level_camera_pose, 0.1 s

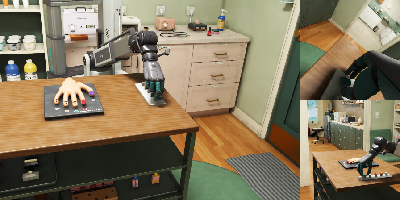R 55 488 1059, 1 100 0, 30 -1 -96, 24, tips 15 28 122, 24 67 123, 6 67 123, -9 31 78, -18 32 70. Camera 524, 3 44 90, 100 -6 0
R514622515501600500530499404024t500500500i500500500m500500500r500500500l500500500

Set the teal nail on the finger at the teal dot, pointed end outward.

R514623515501600499530499404024l500500501
